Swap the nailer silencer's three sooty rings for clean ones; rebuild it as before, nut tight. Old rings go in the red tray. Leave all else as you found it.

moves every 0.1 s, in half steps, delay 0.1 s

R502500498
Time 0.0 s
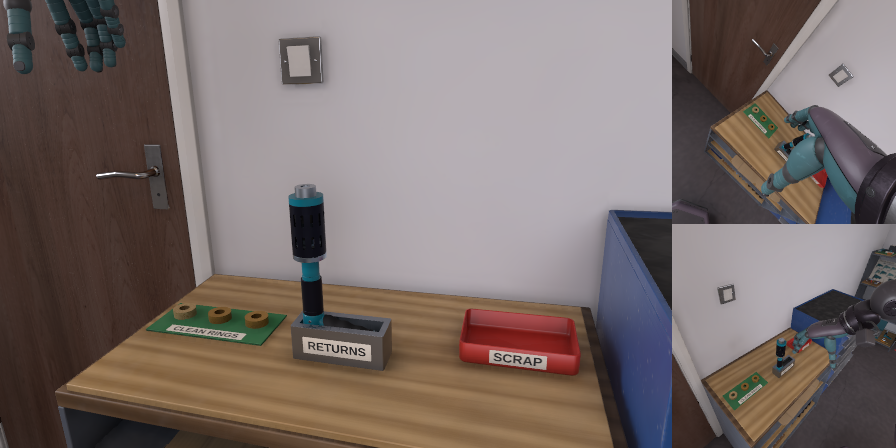C517 R428496394500600500506500600096t515488623i521606624m504606625r487607622l472604602e429423281

B504499494
B515495480
B529490462
B541485446
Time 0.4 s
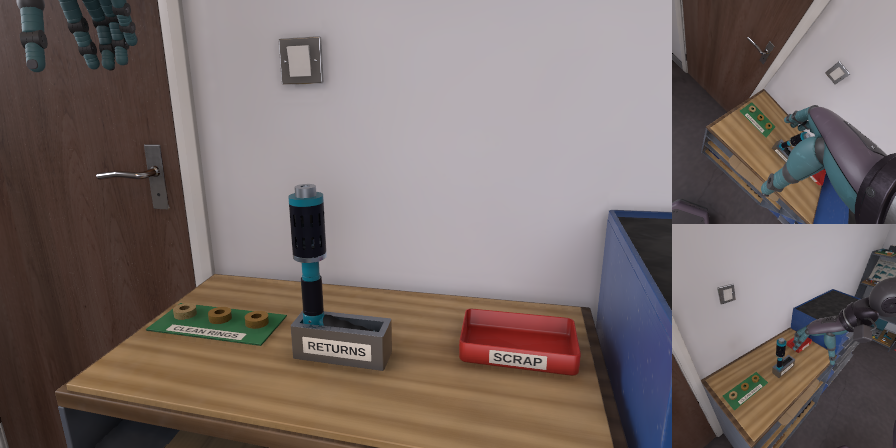C517 R433496396500600500509500600096t515488623i521606624m504606625r487607622l472604602e430423283

B547482438
R504500502 B547482437
B541484444
B530489458
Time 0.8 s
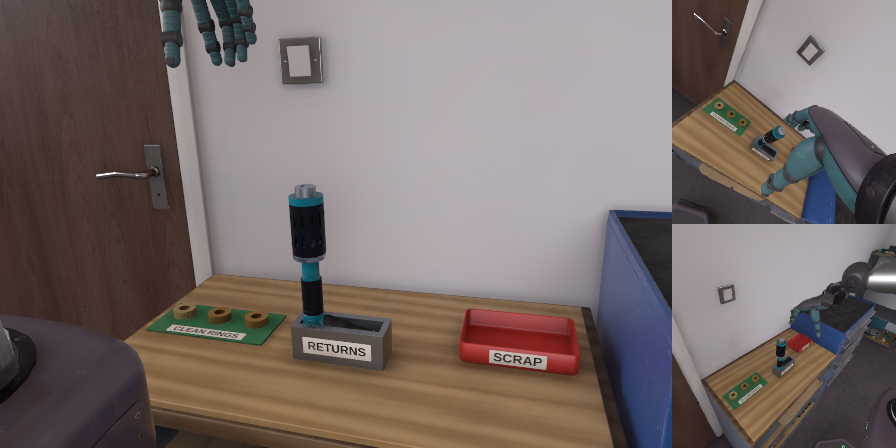C517 R468496415500600500528500596096t515488623i521606624m504606625r487607622l472604602e442423303

B516494477
hold
hold
hold
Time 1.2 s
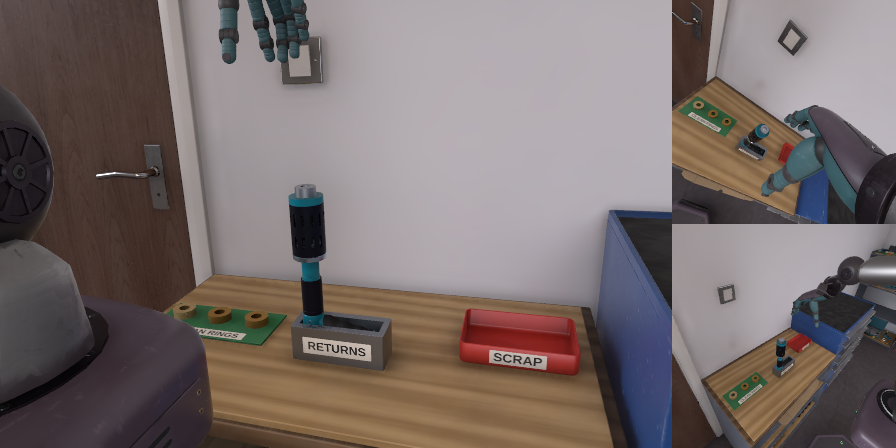C517 R475496415500600500532500595096t515488623i521606624m504606625r487607622l472604602e445423306

hold
hold
hold
hold
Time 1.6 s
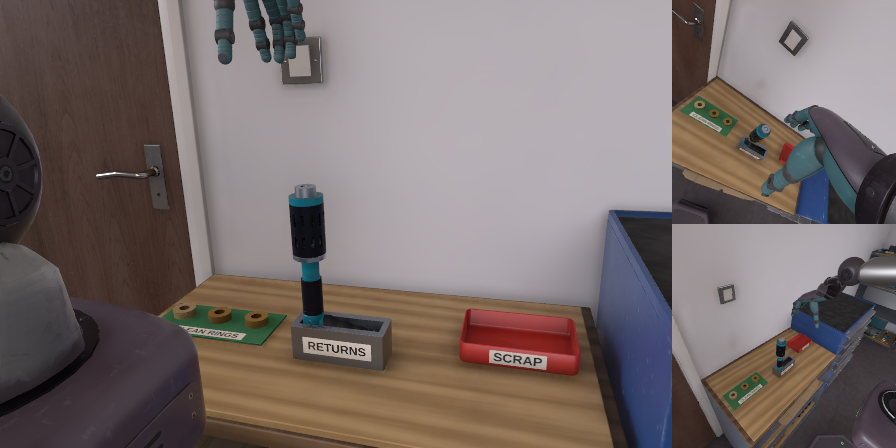C517 R475496416500600500532500595096t515488623i521606624m504606625r487607622l472604602e445423307

hold
R502500500
R505506507500506502500
R510518517497514506500
R519532530495524510500
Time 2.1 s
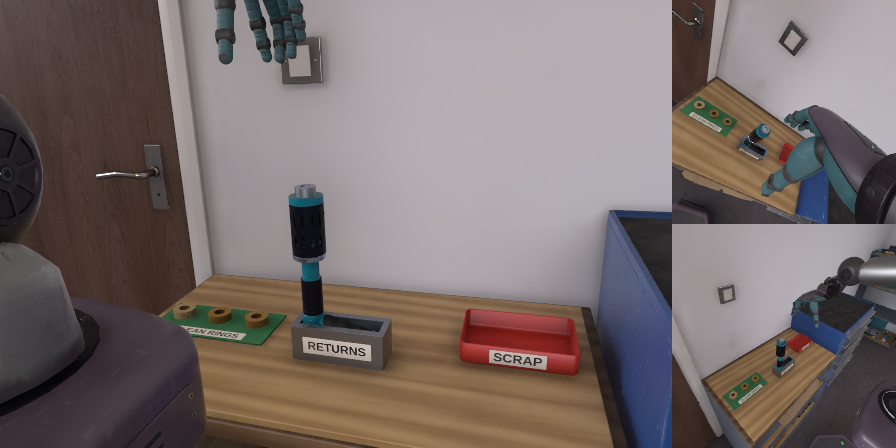C517 R475497417500600500533500594096t515488623i521606624m504606625r487607622l472604602e445423308

R526548545493534513500
R533560557491544513500e509502599
R536572564491550509500e501508617
R536576568492554503500e486516625
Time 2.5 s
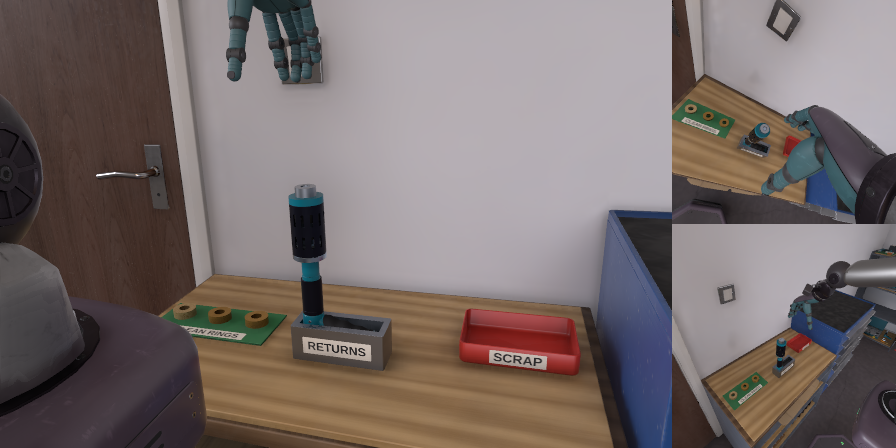C517 R479504424492600496551508586096t515488623i521606624m504606625r487607622l472604602e447423323

R534576569496554496500e474524626
R532570567499552490500e463530619
R528560563503548486500e456534606
R523546554505540484500e454536590
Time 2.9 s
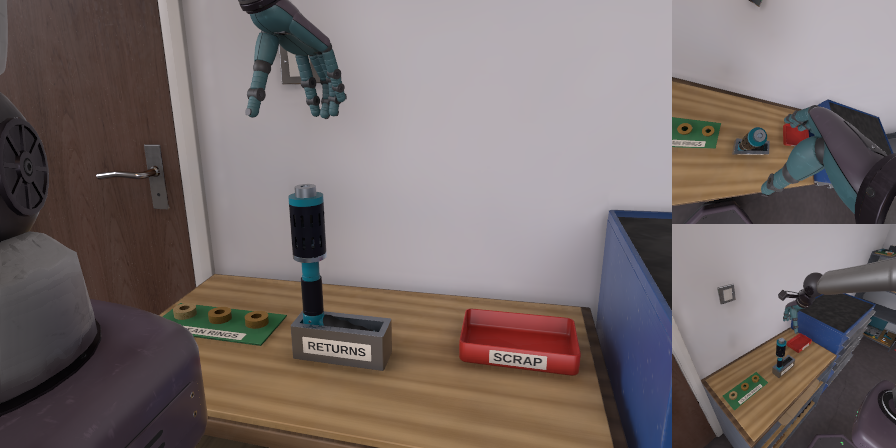C517 R484516434491600495572510569096t515488623i521606624m504606625r487607622l472604602e444426339

R516534542507532487500e457532570
R511522529507522489500
R506512517
hold
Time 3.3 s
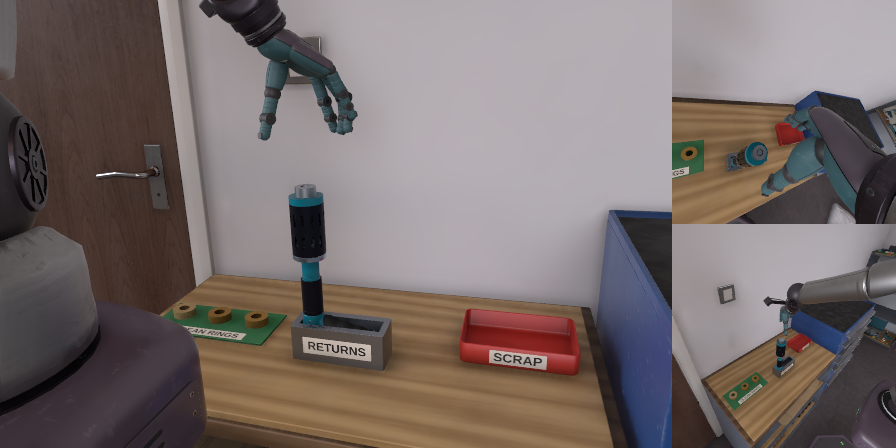C517 R487523443499600499585501553096t515488623i521606624m504606625r487607622l472604602e436431353

hold
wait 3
R500498496
R501496494
hold
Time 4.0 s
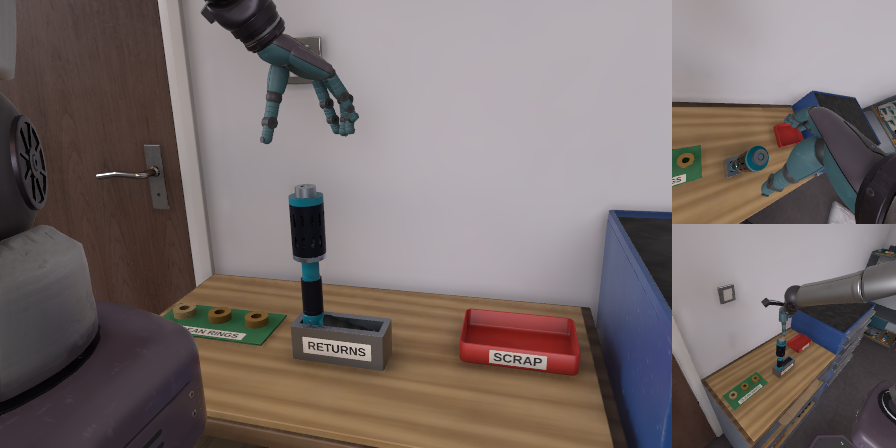C517 R487523444500600500586500552096t515488623i521606624m504606625r487607622l472604602e436432353

R503498494
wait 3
R500498496
Rr500499500
Ri501500500m501500500r500480501l501492504
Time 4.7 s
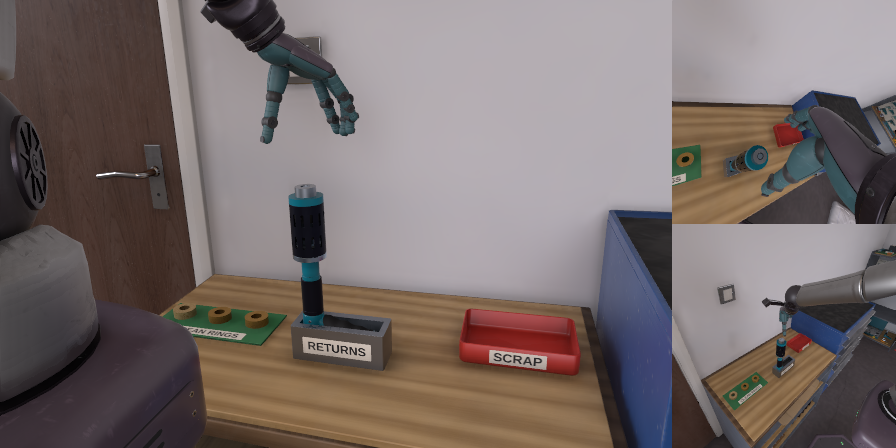C517 R487523443500600500586500552096t515488623i521606624m504606625r487606622l472604602e436431353

Ri502500500m502500500r501448487l503463506
Ri502500500r502439457l507439486
Rr502461448l506449460
Rr502488463l504476457
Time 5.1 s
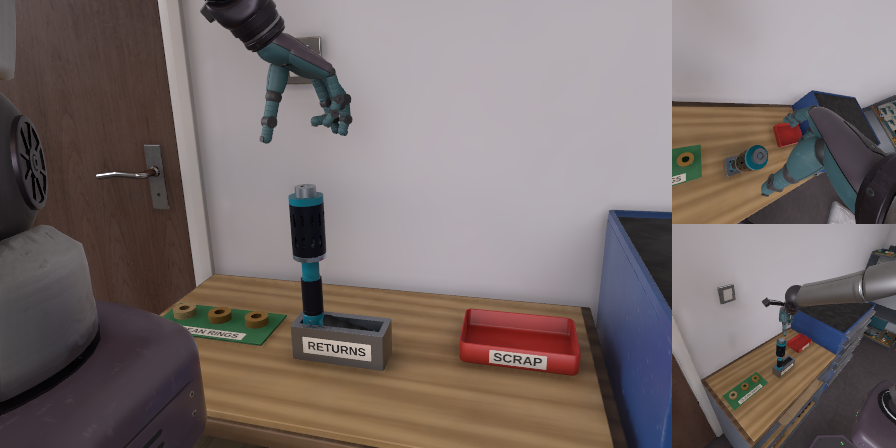C517 R487523443500600500586500552096t515488623i523605624m506606625r489544592l477550598e436431353

Rr501499489l500497473
Rr500500498
R502500498500504500500t500505501i500493501m500494500r500500497l500501495
R502510498500522500500t500512501i500485501m500488500
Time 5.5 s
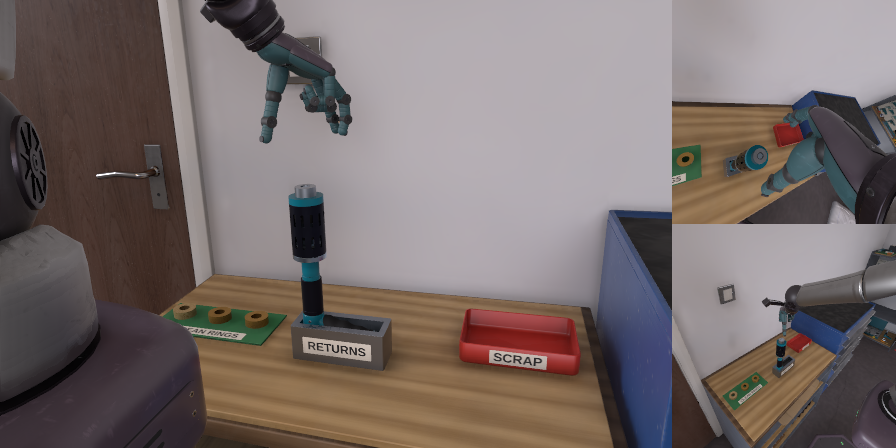C517 R487523443500600500586500552096t515488623i523605624m506606625r490540569l478539561e436431353

R500522498500544500500t500514501i501486501m500488500
R498538498500570500500t500513500i501489500m500488500
R498546498500592500500t500512500i500489500m500488500
R498550498500604500500t500513500i500490500m500488500
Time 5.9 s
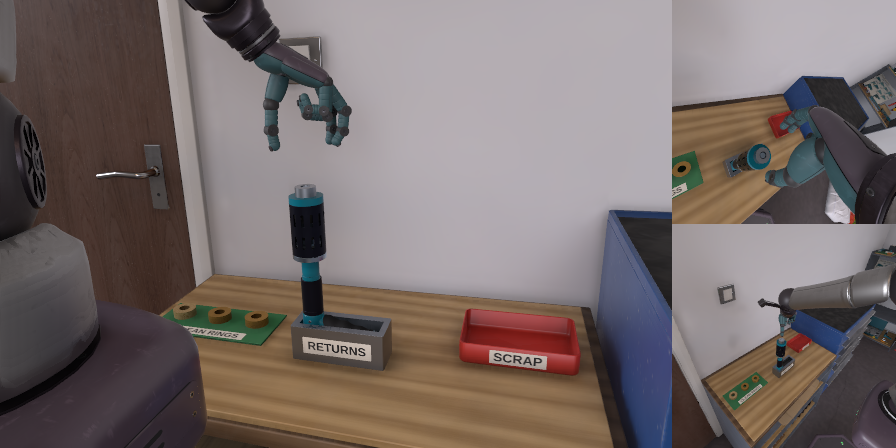C517 R487527443500600500596500528069t515505624i524587626m506590625r490540566l479540559e432435358

R498548498500610500500t500512500i500489500m500488500
R496546496500610500500t500510500i500495500m501489500
R498542496500610500500t500502500i500495500m501495500
R498540496500610500500t500502500m500497500
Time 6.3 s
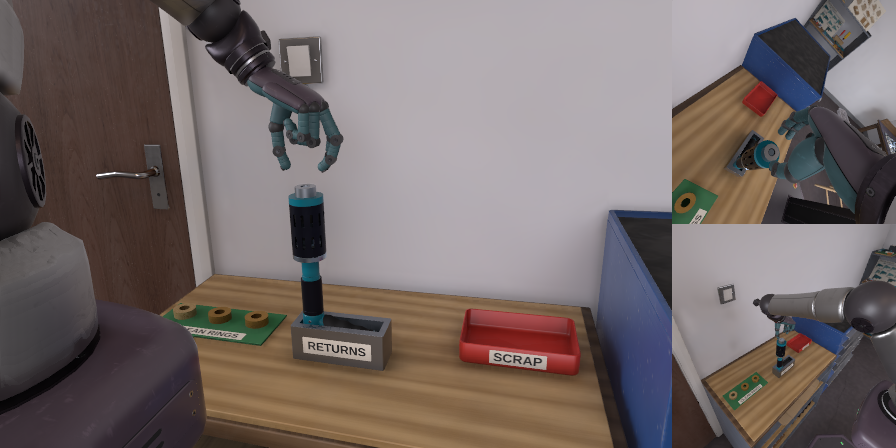C517 R487536443500600501592500460042t515519624i524576626m507575625r490540566l479540559e425451377

R500536496498610500500i500497500m500498500
R502530496498610500500t500510499i499494499m500494499r500500498l500500499
R502524496500608502500t500503499i500498499m500498499r500500499l500499500
R502516496500596502500t500499500i500502500m500502500
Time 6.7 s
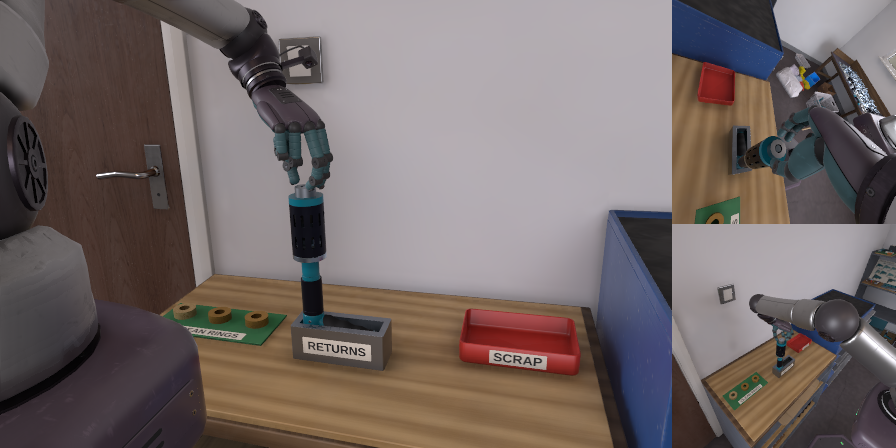C517 R487541443501600500551500414031t515524624i523570625m506570625r490540565l478539559e432466389

R502510496500580502500t500502501i500497501m500496501r500500501
R502504496500552502500t500503501i500496501m500496501
Rt500505500i500494500m500495500
Rt500506500i500493500m500494500
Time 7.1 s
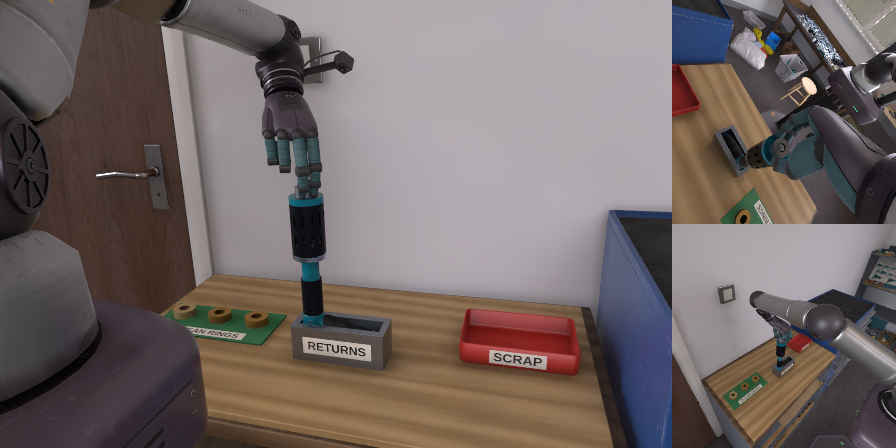C517 R487543443500600500518500402029t515525625i524568626m506568626r490540566l478539559e439472393

Rt500501500i500496500m500499500
Rt501510497i499495498m500496498r500500499
Rt502520494i499492497m499492496r500500497l501501498
Rt502527491i498488496m499489495l501501497
Rt502525492r500500497
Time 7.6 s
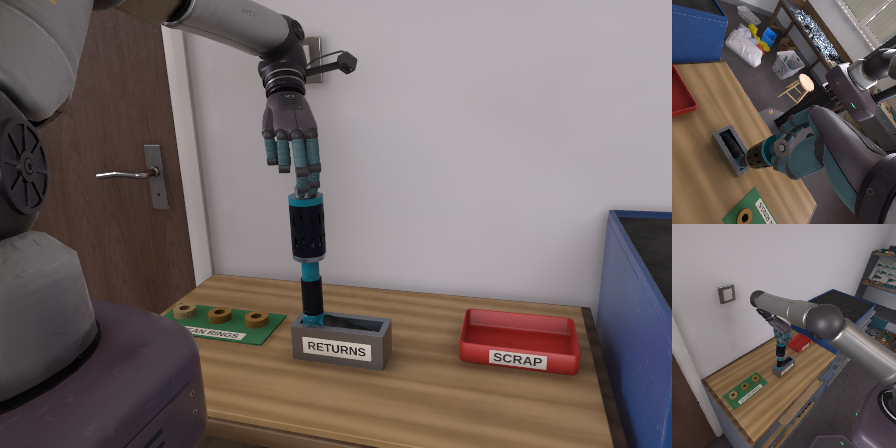C517 R487543443500600500516500401025t515526624i524566626m506567625r490540565l479539559e440472394

Ri498487496m500488496r500500497l501500498
Rr500500497l500500498
Rr500500497l500500498
hold
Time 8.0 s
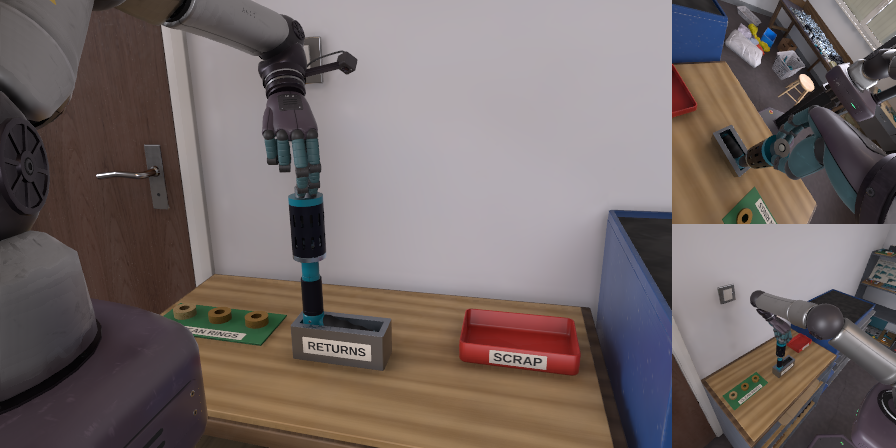C517 R487543443500600500516500401024t515527624i523565626m506566625r490540560l479540554e440472394

Rr500501497l500501498
hold
R500498498500496500500
R500498498500488500500r499501499l500501498
R500498498500478500500
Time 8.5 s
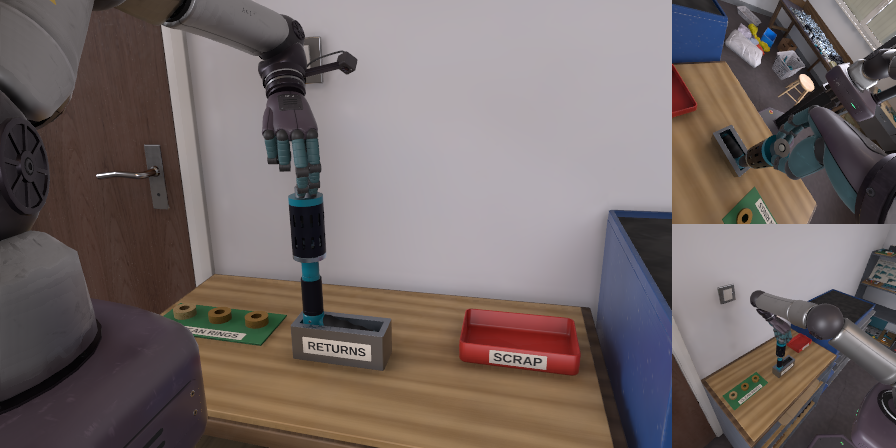C517 R487543443500600500516500401024t515527624i523565626m506566625r491541558l479541553e440472394

R500498498500468500500
R502498498500462500500r500501499
R502498498500458500500
R502498498500458500500
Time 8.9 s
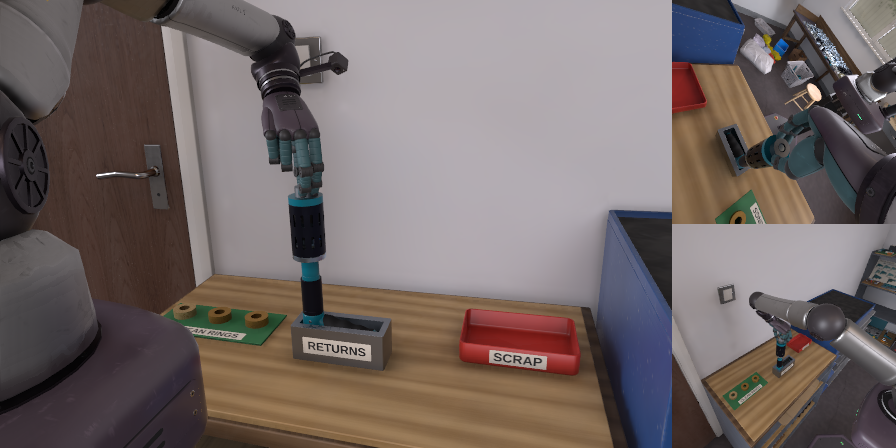C517 R487543444500600500531500405024t516527624i523565626m506566625r490542557l478541551e437470392

R502498496500456500500
R500498498502464500500
hold
hold
